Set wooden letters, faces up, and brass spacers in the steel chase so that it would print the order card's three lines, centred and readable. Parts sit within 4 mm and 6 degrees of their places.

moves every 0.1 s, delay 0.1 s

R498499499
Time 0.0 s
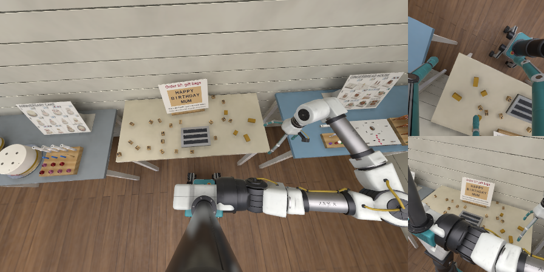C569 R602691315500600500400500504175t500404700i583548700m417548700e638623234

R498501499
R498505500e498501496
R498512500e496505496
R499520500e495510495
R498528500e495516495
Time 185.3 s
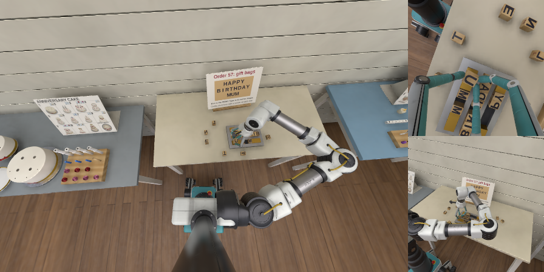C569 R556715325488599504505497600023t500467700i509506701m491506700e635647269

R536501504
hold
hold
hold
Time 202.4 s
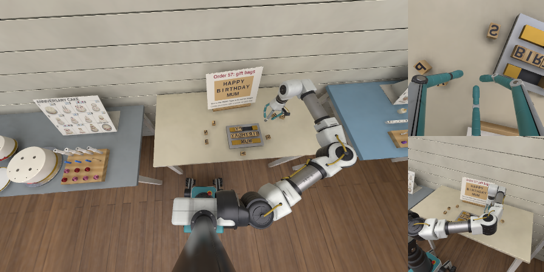C569 R612717363501600496403502526032t500462700i513508700m487508700e629642278

R535504531500554496500
R535504531500553496500
R530504526501546496500
R523503520501536496500
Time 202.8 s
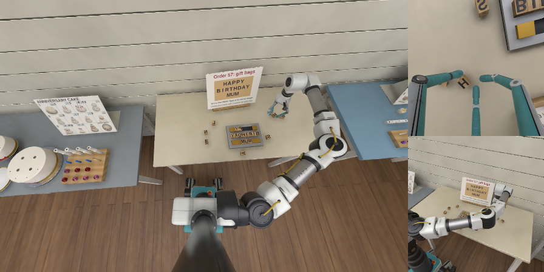C569 R622719372502600494429506570032t500462700i513508700m487508700e625642285

R514501512501522497500
R506499506501512498500
hold
hold
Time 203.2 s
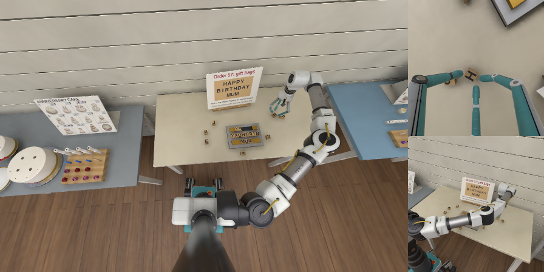C569 R627720376503600494450507586032t500462700i513508700m487508700e621643290

R499498499
hold
R499503498500499500500
R499511498500498500500
R499517498500497500500
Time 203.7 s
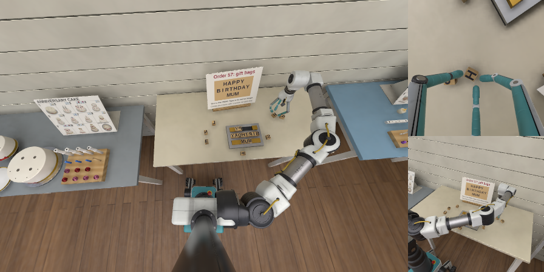C569 R627720376504600494450507586032t500462700i513508700m487508700e621643290

R499518498
R499514498
hold
hold
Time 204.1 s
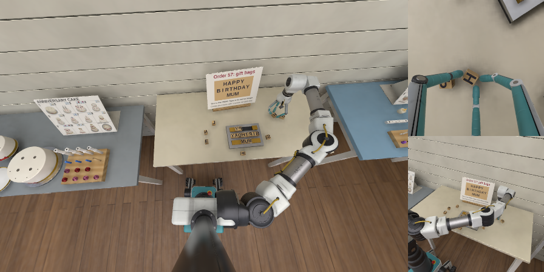C569 R627726376504600494447507585032t500462700i513508700m487508700e621646290

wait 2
Rt500505499i498498500m502498500
hold
Rt500505500i498498500m502498500
Ri497498500m503498500
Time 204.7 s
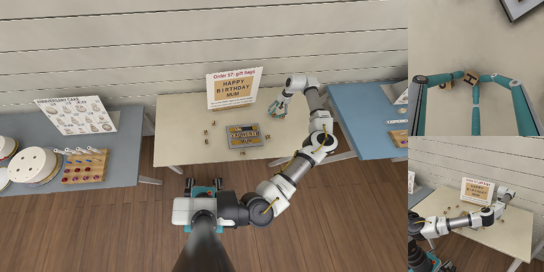C569 R627727376504600494447507585028t500465699i512507700m489507700e622646290

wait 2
Ri497498500m503498500
Ri497497500m503497500
Ri497496499m503496499
Ri496495498m504495498
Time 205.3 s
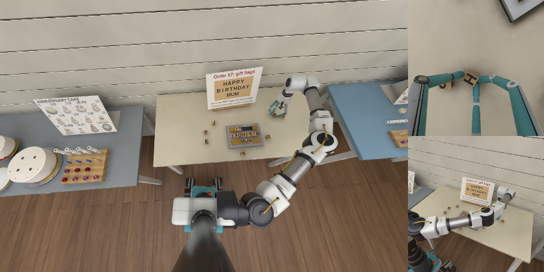C569 R627726376504600494447507585023t500465700i508506701m492505701e622646290

hold
hold
R498484499
R498471498500499500500
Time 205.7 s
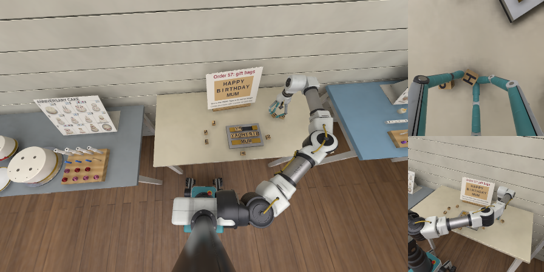C569 R627726376504600494447507585021t500464700i507504700m493504700e622646290

R493465495500492501500
R488470490500483501500
R481480485499469502500
R475487480498458503500
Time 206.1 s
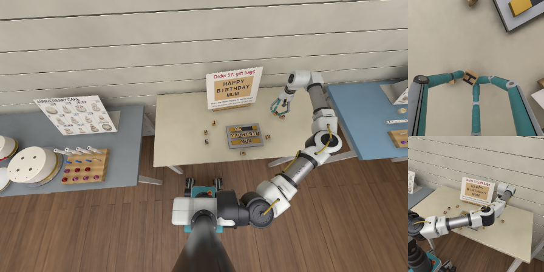C569 R625717375503600494439506579021t500464700i507504700m494504700e622643289

R470492477498451503500
R467493475498448504500e511497484
R467494475499447504500
R467495475498447504500
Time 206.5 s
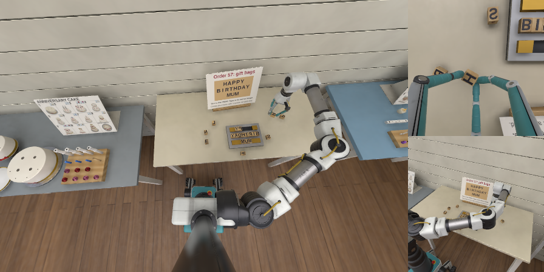C569 R615715367503600495405504531021t500464700i507504700m494504700e627641282

R467496475498446504500
R467498475498446504500
R467498475499446504500
R467499475499447504500
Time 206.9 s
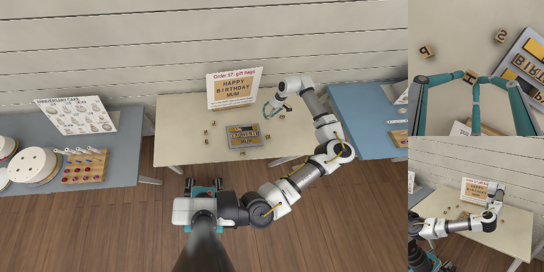C569 R605714360502600495404501473021t500464700i507504700m494504700e629641278

R467500475499447504500e506503491
R467501475499447504500e505501492
R468501475499447504500
R468502475499447504500
